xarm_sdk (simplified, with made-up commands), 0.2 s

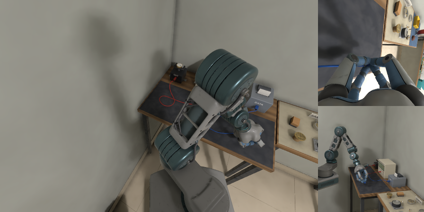R 291 -307 869, -6 -66 -75, -89 -30 34, 2, tips 0 -13 156, 9 0 154, 0 7 154, -17 0 157. Base. Camera 15 160 1512, 61 -2 -79, -3 -100 0
arm.set_servo_cartesian([291.2, -306.8, 869.1, 155.6, -34.8, -57.1])
arm.set_gripper_position(8)
arm.move_thumb(0.0, -13.2, 156.2)
arm.move_index(8.9, 0.0, 153.9)
arm.move_middle(0.0, 7.4, 154.0)
arm.move_ring(-16.7, 0.0, 157.0)
base.move(0.0, 0.0, 0.0)

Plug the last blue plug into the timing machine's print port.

arm.set_servo_cartesian([314.3, -299.0, 874.8, 163.4, -36.3, -55.1])
arm.set_gripper_position(0)
arm.move_thumb(0.0, 14.3, 136.6)
arm.move_index(-25.1, 0.0, 124.9)
arm.move_middle(0.0, -27.5, 124.0)
arm.move_ring(26.3, 0.0, 122.9)
base.move(0.2, 0.0, 0.0)
